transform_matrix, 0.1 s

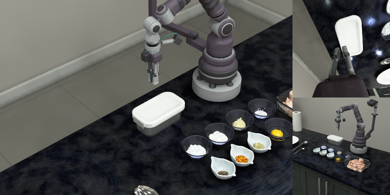R 270 -27 1055, -1 0 -100, 0 100 0, 8. Camera 1066 904 1951, -50 -61 -62, -76 65 -2
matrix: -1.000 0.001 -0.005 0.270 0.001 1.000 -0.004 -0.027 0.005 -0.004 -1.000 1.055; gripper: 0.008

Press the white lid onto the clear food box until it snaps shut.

matrix: -1.000 0.002 -0.002 0.278 0.002 1.000 0.004 0.008 0.002 0.004 -1.000 1.030; gripper: 0.000
